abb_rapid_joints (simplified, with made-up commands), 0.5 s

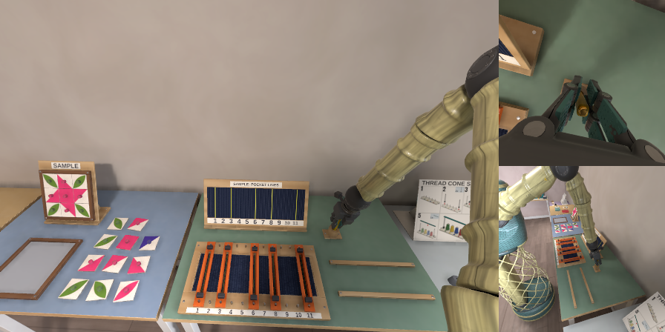R joints 128 34 -7 110 56 8 102, 671 -503 83, 30 -5 -95, -21 -98 -2, 13. Torso joints 809. Base. Camera 137 -16 833, 80 -14 -59, -17 -99 0
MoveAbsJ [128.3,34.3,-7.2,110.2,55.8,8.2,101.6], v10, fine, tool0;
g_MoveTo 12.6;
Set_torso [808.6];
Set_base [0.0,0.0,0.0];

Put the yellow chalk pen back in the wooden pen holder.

MoveAbsJ [128.3,34.3,-7.3,110.2,55.8,8.2,101.6], v10, fine, tool0;
g_MoveTo 50.9;
Set_base [0.1,0.0,0.0];
